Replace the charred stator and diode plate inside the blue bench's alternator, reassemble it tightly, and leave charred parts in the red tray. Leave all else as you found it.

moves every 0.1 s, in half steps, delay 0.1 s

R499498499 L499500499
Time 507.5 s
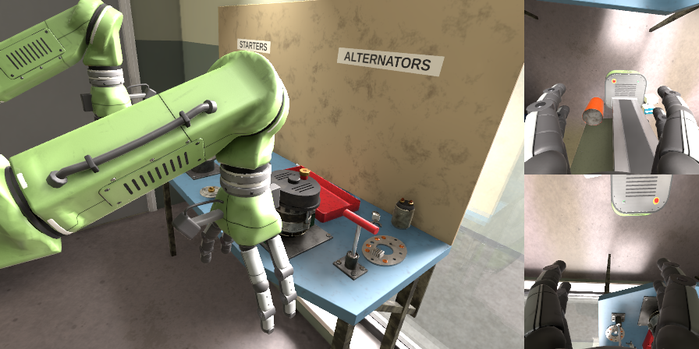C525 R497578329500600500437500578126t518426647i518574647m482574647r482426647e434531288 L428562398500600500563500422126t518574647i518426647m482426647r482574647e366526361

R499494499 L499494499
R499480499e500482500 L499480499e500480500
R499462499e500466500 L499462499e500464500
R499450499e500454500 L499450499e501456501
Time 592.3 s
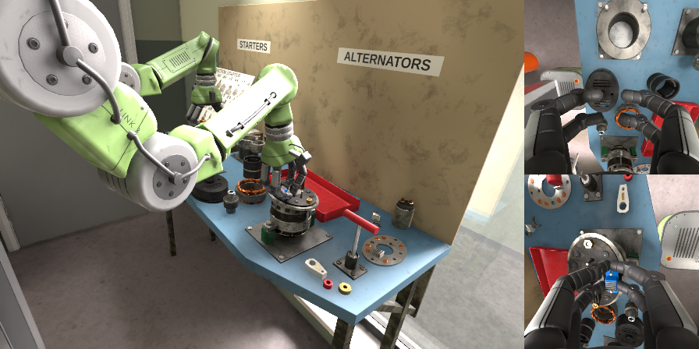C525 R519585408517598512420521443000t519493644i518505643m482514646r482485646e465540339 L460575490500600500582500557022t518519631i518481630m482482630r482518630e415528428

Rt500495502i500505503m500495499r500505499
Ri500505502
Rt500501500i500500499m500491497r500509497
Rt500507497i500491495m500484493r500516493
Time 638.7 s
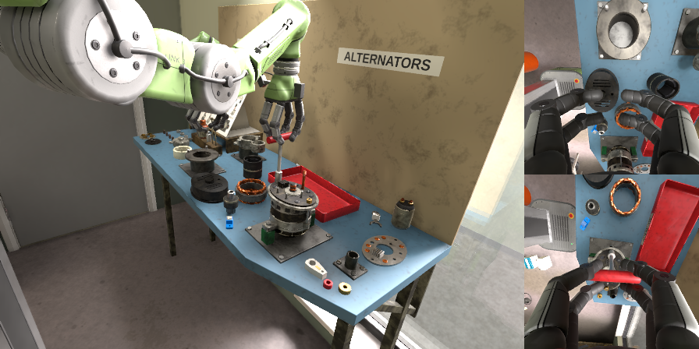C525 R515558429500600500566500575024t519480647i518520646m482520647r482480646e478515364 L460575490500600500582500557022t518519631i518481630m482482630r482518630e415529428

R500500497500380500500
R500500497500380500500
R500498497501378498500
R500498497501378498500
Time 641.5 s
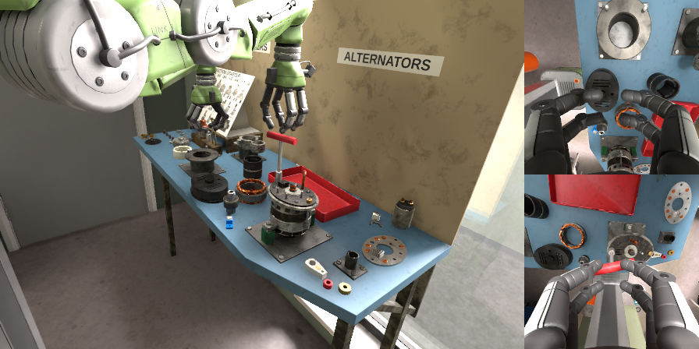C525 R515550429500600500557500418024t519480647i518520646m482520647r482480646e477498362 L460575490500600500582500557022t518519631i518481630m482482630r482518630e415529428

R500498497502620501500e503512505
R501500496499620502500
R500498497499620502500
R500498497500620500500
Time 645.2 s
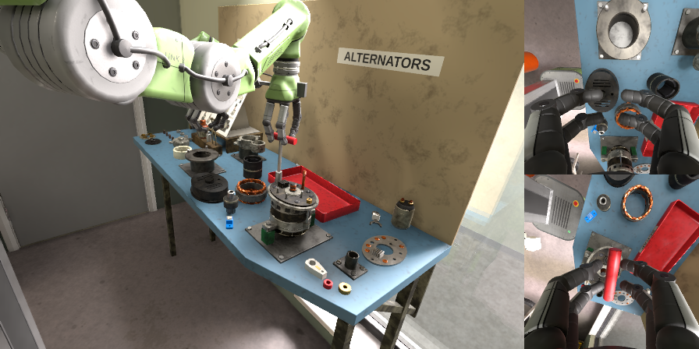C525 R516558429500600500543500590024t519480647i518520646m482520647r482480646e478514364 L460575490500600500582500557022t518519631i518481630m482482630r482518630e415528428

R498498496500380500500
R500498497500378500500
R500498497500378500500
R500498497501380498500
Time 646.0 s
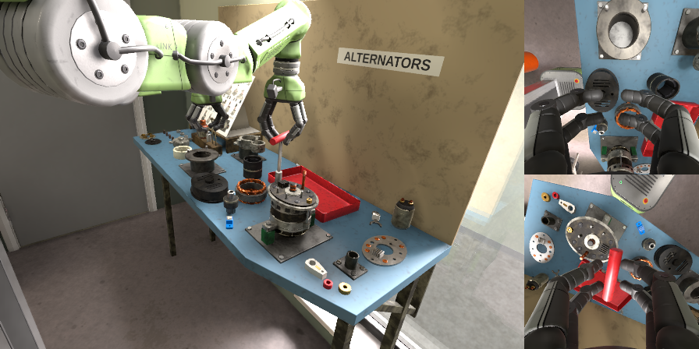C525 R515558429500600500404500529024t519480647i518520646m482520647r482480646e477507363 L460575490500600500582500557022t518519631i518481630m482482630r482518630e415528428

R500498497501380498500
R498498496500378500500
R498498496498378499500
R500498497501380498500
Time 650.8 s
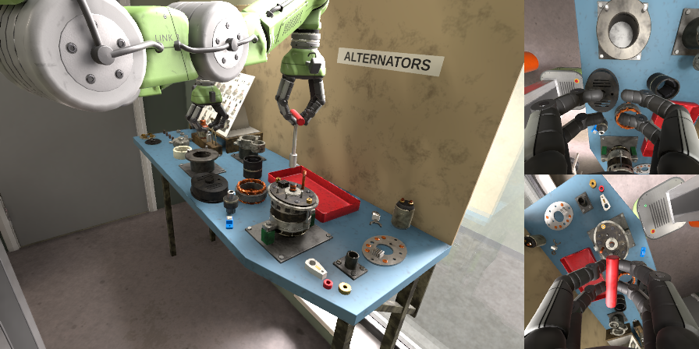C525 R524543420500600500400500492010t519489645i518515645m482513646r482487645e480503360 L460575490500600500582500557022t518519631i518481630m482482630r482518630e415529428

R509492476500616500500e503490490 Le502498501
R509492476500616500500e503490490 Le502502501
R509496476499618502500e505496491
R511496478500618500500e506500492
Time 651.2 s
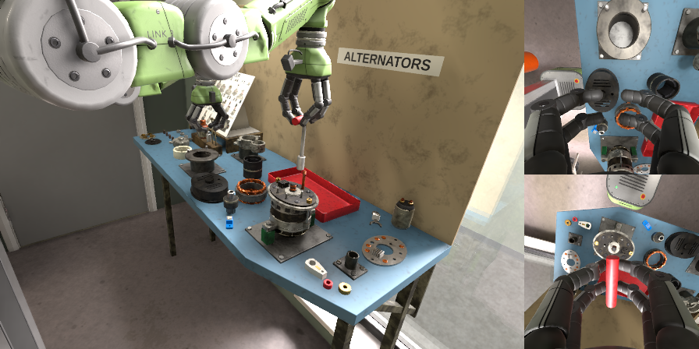C525 R526542415500600500427500569010t519489645i518515645m482513646r482487645e480501357 L460575490500600500582500557022t518519631i518481630m482482630r482518630e415529428

R512502476500618500500t499530483e505504491
R511508478500616500500e503510490
R509518476500616500500e502516488
R509526476500616500500e502528488 Le503500503
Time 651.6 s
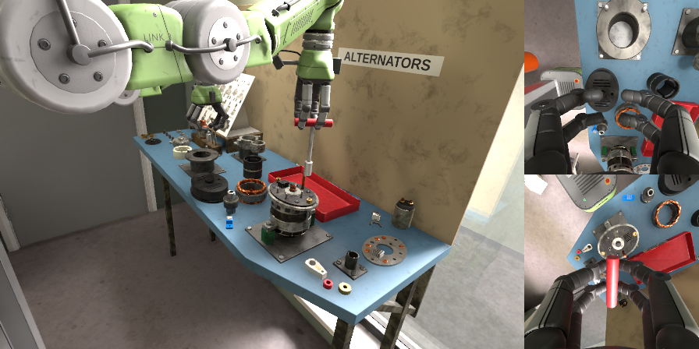C525 R529543411500600500503500600010t518489646i518515645m482513646r482487645e481502355 L460575490500600500582500557022t518519631i518481630m482482630r482518630e415529428

R511530478500612500500e502532488 Le502496501
R510532479500602500500
R506532484500574500500
R502530491501546498500
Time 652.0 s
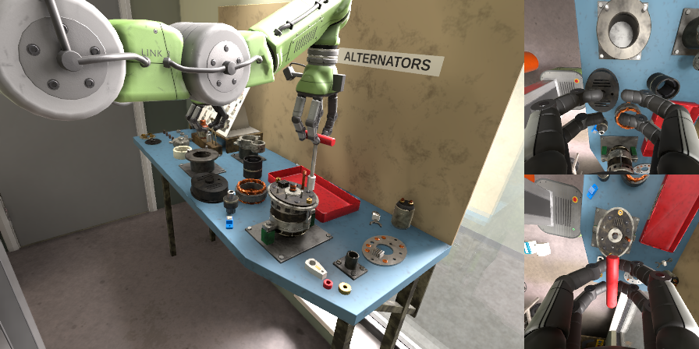C525 R531550407499600500571501570010t518489646i518515645m482513646r482487645e481509353 L460575490500600500582500557022t518519631i518481630m482482630r482518630e415529428

R500518494501520498500
R498506496
R498498499500500500500
hold
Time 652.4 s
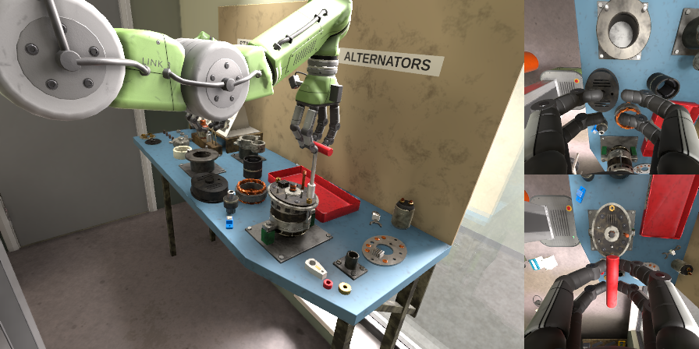C525 R531554406500600500580500560010t518489646i518515645m482513646r482487645e481513352 L460575490500600500582500557022t518519631i518481630m482482630r482518630e415529428

hold
R498504496501498498500
R498510496501494498500
R497512495
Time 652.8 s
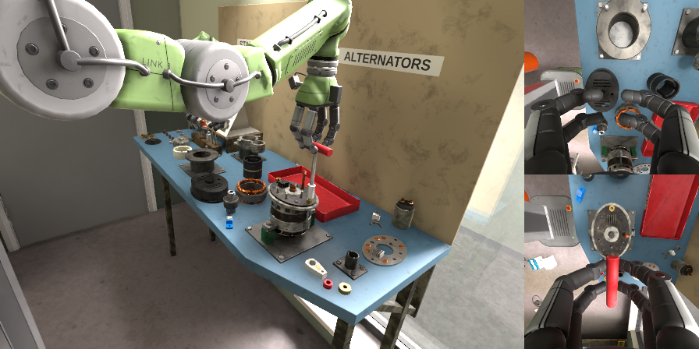C525 R531555406500600501580499560010t518489646i518515645m482513646r482487645e481514352 L460575490500600500582500557022t518519631i518481630m482482630r482518630e415529428

R498510496
R500506497
hold
hold
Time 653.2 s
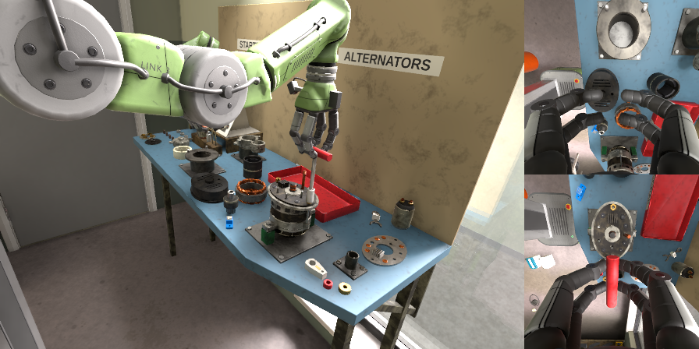C525 R531557406500600501579499562010t518489646i518515645m482513646r482487645e480515351 L460575490500600500582500557022t518519631i518481630m482482630r482518630e415529428

hold
R497502497t500516492i500476488m500476488r500523488e500494500
R497506497t500501500i500499500m500499500r500501500
Rt500499500i500501500m500501500r500499500
Rt500499500i500501500m500501500r500499500
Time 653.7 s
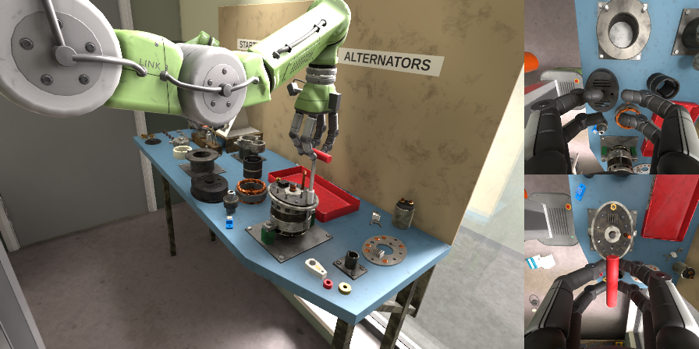C525 R531558406500600501579499562013t518487646i518516646m482514646r482486646e480515351 L460575490500600500582500557022t518519631i518481630m482482630r482518630e415528428

Rt500498500i500501500m500501500r500499500
R501500496i500502500m500501500r500498500
R506498490500494500500t500496499i500503499m500503499r500497499
R511496483500482500500t500497499
R509496486500446500500t500497500i500501500m500503500r500498500
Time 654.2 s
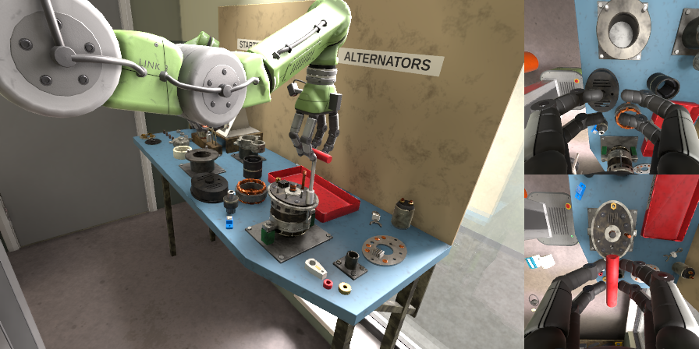C525 R532558406500600501578500563018t518485646i518519646m482516646r482483646e480515351 L460575490500600500582500557022t518519631i518481630m482482630r482518630e415528428

R504498493498410499500i500499501
R500498497498388499500
R498500496500384500500r500501500
R500500497500382500500r500502500
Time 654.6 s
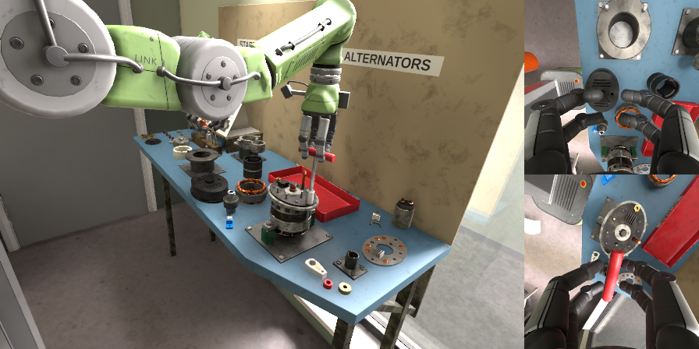C525 R533558404500600500533500594023t518482646i518521647m482519646r482480646e480512350 L460575490500600500582500557022t518519631i518481630m482482630r482518630e415528428

R500498497500382500500i500498499e498472499 Le502502501
R498498499498382499500r500501500
R498498499500382500500
R498498499500382500500
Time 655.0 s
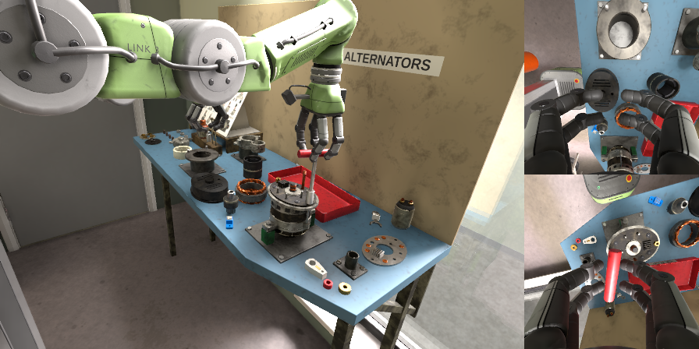C525 R533558404500600500451500587021t518482646i518519646m482519646r482481646e480507349 L460575490500600500582500557022t518519631i518481630m482482630r482518630e415529428

R500498497500382500500
R497498497500382500500
R498498496500382500500e500498500
R500498497501382498500
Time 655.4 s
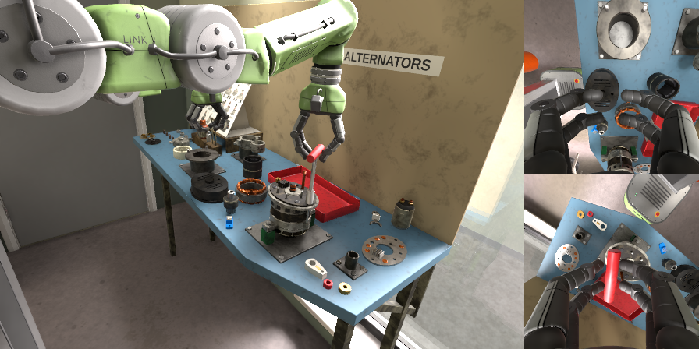C525 R533558404500600500402500521021t518482646i518519646m482519646r482481646e479504349 L460575490500600500582500557022t518519631i518481630m482482630r482518630e415529428

R500500497501382498500e502502501
R498498499500382500500i500500501e502498501
R497498497500382500500e503502503
R498498499500382500500i500500501
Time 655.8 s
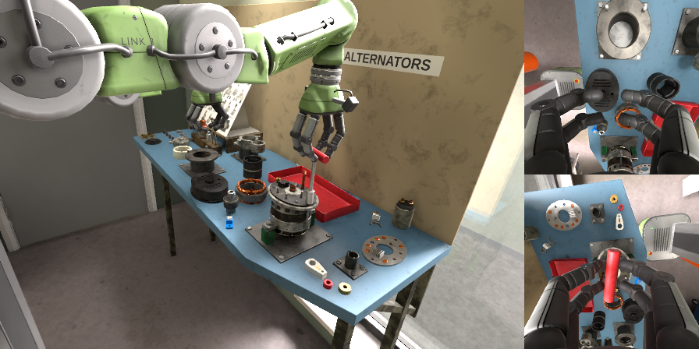C525 R533558404500600500419500441021t518482646i518519646m482519646r482481646e479504349 L460575490500600500582500557022t518519631i518481630m482482630r482518630e415529428

R500500497500382500500i500500499e502502501 Le502498501
R500498497500382500500
R498498496501382498500e500502500 Le502496501
R497498497501382498500e502504501
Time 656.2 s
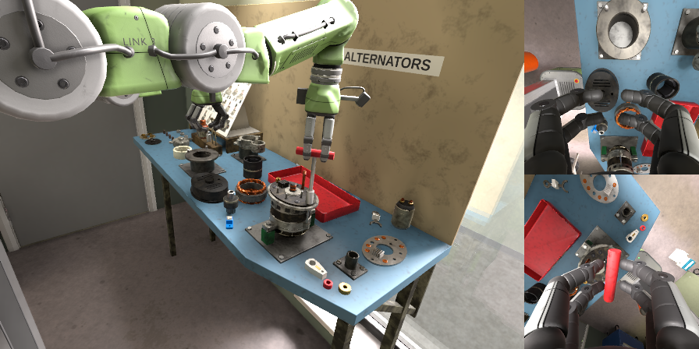C525 R533558404500600500490500400022t518482646i518519646m482519646r482481646e479504349 L460575490500600500582500557022t518519631i518481630m482482630r482518630e415529428

R498500499500386500500
R498500499500406500500e503498503 Le502498501
R500498497500436500500e503508503 Le502496501
R498494496500486500500
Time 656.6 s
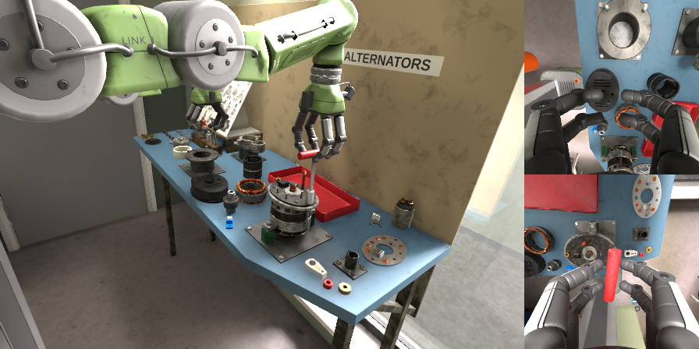C525 R533558404500600500563500423022t518482646i518519646m482519646r482481646e479503349 L460575490500600500582500557022t518519631i518481630m482482630r482518630e415529428

R500486497500528500500
R498464499500538500500
R498448499500534500500t500499500i500500501
R500458497500560500500r500499500
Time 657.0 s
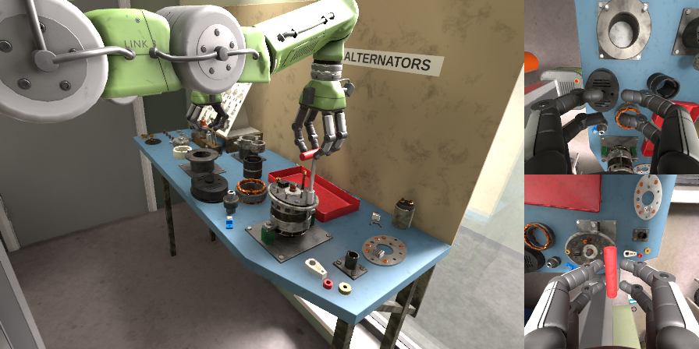C525 R533554404500600500559500420022t518482646i518519646m482519646r482481646e480504349 L460575490500600500582500557022t518519631i518481630m482482630r482518630e415528428

R498484496500596500500
R498498496500618500500t500499500
R498500499500622500500m500501500
R498500499500622500500i500501500
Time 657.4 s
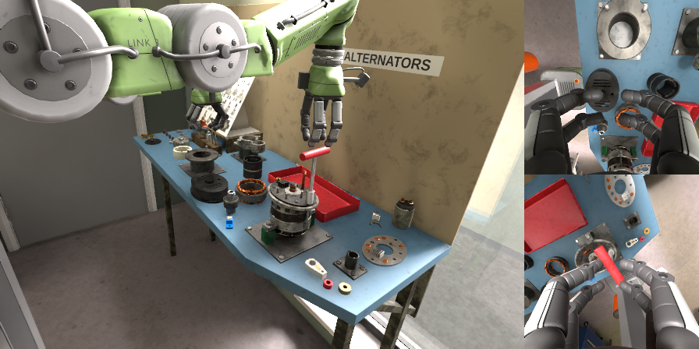C525 R533549404500600500503500400023t518480646i518519647m482519646r482480646e480505350 L460575490500600500582500557022t518519631i518481630m482482630r482518630e415528428

R498500499500622500500
R500498497500622500500e503508503
R500498497500622500500
R498500496500622500500e503502503
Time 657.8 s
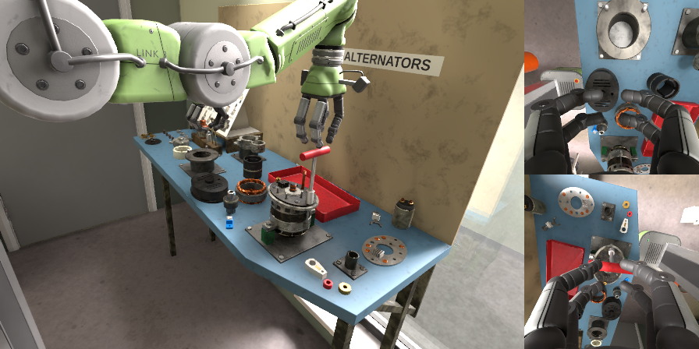C525 R533549404500600500425500434024t518480646i518520647m482520646r482480646e481509351 L460575490500600500582500557022t518519631i518481630m482482630r482518630e415528428

R497500497500624500500e502500501
R498498499500624500500e502496501
R500498497500622500500e503500503
R500498497500622500500e502502501
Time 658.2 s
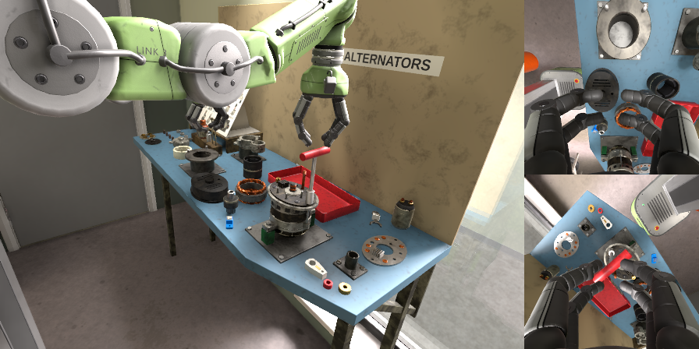C525 R533549404500600500401500516025t518480646i518520647m482520646r482480646e481509351 L460575490500600500582500557022t518519631i518481630m482482630r482518630e415528428

R498498499501622498500e502502501
R498498499501622498500e502500501
R498500499502622501500e502498501
R498500496502622501500e503498500
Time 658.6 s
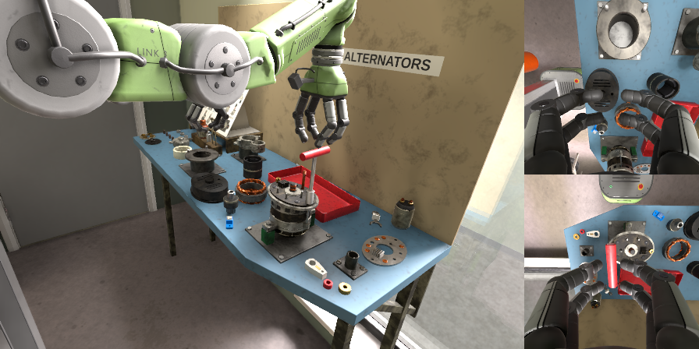C525 R533549404501600500449501586025t518480646i518520647m482520646r482480646e481509351 L460575490500600500582500557022t518519631i518481630m482482630r482518630e415528428

R498500496500624500500e502500501
R500498497500624500500e502502501
R500498497500620500500e503502503
R500498497500602500500e502502501
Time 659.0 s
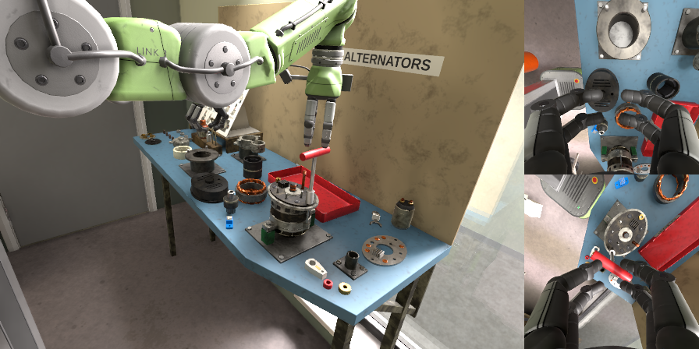C525 R533549404500600500534500594025t518480646i518520647m482520646r482480646e481509351 L460575490500600500582500557022t518519631i518481630m482482630r482518630e415528428

R498498499501578498500
R498498499501544498500e502502501
hold
hold
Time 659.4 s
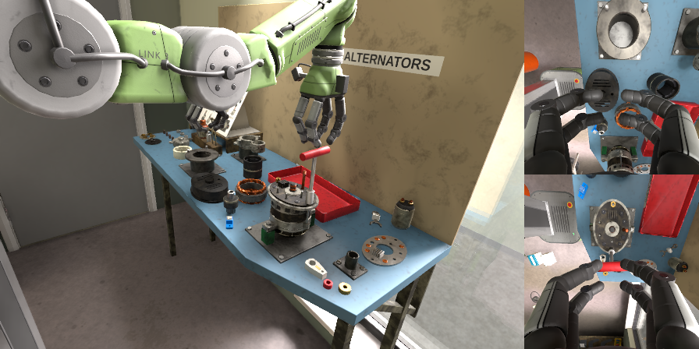C525 R533549404500600500579500561025t518480646i518520647m482520646r482480646e481510351 L460575490500600500582500557022t518519631i518481630m482482630r482518630e415528428

hold
R500516497502498501500
R498532499502494501500
R497538497500484500500
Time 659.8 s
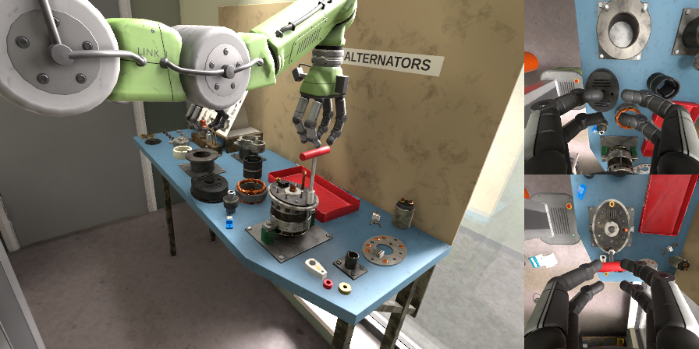C525 R533550404500600500580500560025t518480646i518520647m482520646r482480646e481510351 L460575490500600500582500557022t518519631i518481630m482482630r482518630e415528428

R497534497500470500500
R498522496500440500500
R500506497500410500500
R498500499500392500500e498476499 Le502502501
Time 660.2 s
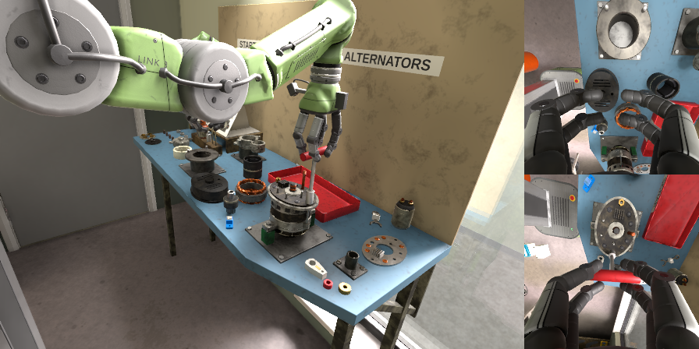C525 R533557404500600500563500577025t518480646i518520647m482520646r482480646e481513350 L460575490500600500582500557022t518519631i518481630m482482630r482518630e415528428

R498500499500386500500
R500498497501386498500
R500498497501386498500
R500498497500386500500
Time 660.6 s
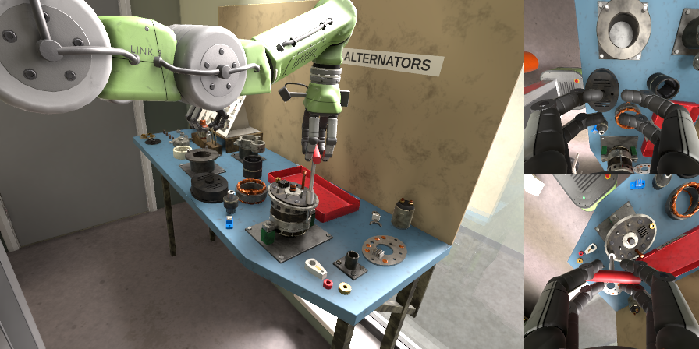C525 R533558404500600500489500599025t518480646i518520647m482520646r482480646e480509350 L460575490500600500582500557022t518519631i518481630m482482630r482518630e415528428

R497498497500384500500
R498498499500384500500
R500500497500386500500
R500500497500386500500
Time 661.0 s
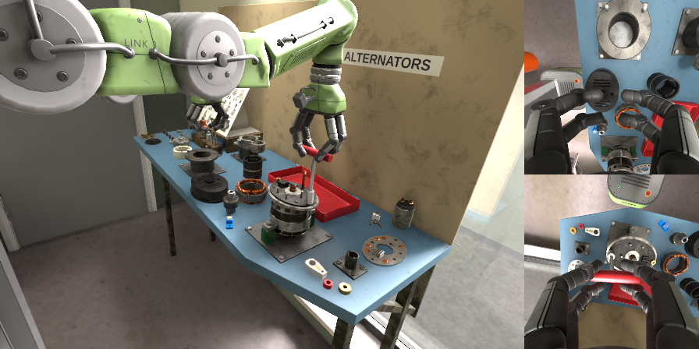C525 R533557404500600500419500559025t518480646i518520647m482520646r482480646e479506349 L460575490500600500582500557022t518519631i518481630m482482630r482518630e415528428

R498498496501384498500e500498500
R497498497501384498500m500500501
R497500497500386500500e502502501
R498498499500386500500
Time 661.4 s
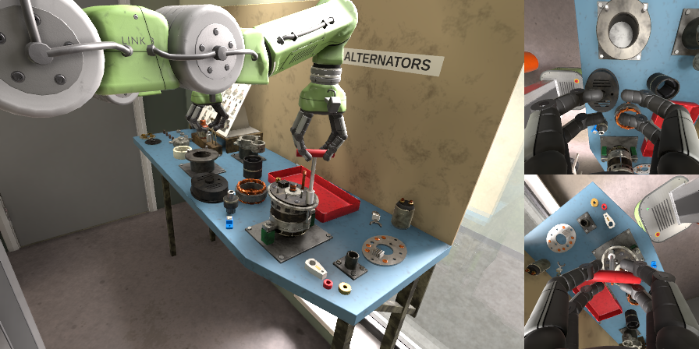C525 R533558404500600500402500481025t518480646i518520647m482520646r482480646e479504349 L460575490500600500582500557022t518519631i518481630m482482630r482518630e415528428

R500498497500384500500e503498503
R500498497501384498500e502502501
R500500497501386498500
R498500499500384500500m500500499e503504503 Le502498501
